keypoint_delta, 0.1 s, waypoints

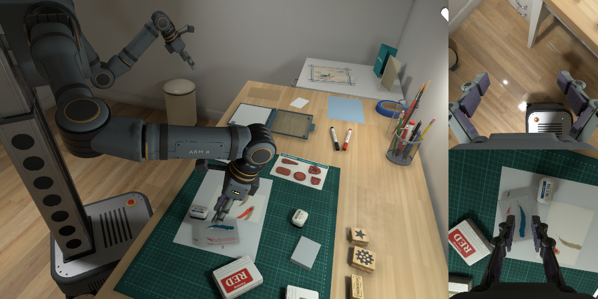R -9 568 488, -34 94 4, 11 0 99, 28. L -148 516 1304, 45 87 21, 42 0 -91, 106. Camera 646, 0 61 79, 100 -1 0

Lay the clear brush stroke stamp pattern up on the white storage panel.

R500524501499500499500501499 L501500500498500500498500500
